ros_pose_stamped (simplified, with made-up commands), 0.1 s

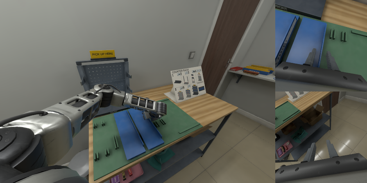R 392 -394 125, 67 32 -67, 42 -91 0, 35. L 547 272 40, 32 52 -79, 85 -53 0, 35. Base. Head 35 30. Camera 114 52 518, 71 50 -50, 57 -82 0
right_pose: {position: {x: 0.3916, y: -0.3942, z: 0.1249}, orientation: {x: -0.892, y: -0.198, z: -0.397, w: 0.089}}
right_gripper: {position: 0.0353}
left_pose: {position: {x: 0.5472, y: 0.2721, z: 0.0395}, orientation: {x: -0.826, y: -0.461, z: -0.284, w: 0.158}}
left_gripper: {position: 0.0346}
base: {forward: 0.0000, left: 0.0000, turn_left: 0.000}
head: {pan: 0.608, tilt: 0.522}

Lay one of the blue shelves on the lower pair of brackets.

left_pose: {position: {x: 0.5471, y: 0.2722, z: 0.0396}, orientation: {x: -0.826, y: -0.461, z: -0.284, w: 0.158}}
left_gripper: {position: 0.0000}
base: {forward: 0.0000, left: 0.0000, turn_left: -0.001}
head: {pan: 0.606, tilt: 0.522}
